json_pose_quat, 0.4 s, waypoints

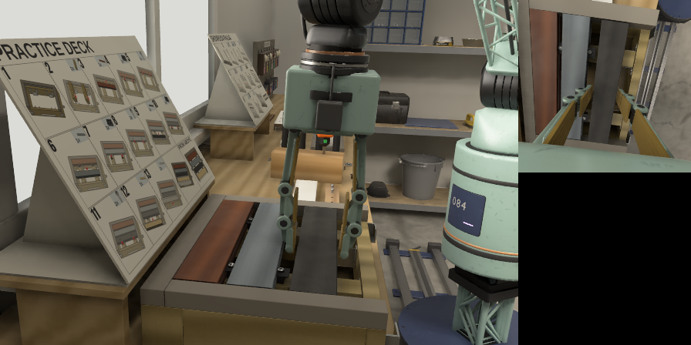R 826 412 99, 2 -2 -100, -87 50 -2, 64. Base. Camera 1155 1000 388, -35 -89 -28, -93 36 3
{"arm": {"position": [0.826, 0.412, 0.099], "rotation": [0.005, -0.502, 0.865, -0.011], "gripper": 0.064}, "base": [0.000, 0.000, 0.000]}

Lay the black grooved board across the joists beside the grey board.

{"arm": {"position": [0.823, 0.405, 0.111], "rotation": [0.049, -0.501, 0.860, -0.083]}}
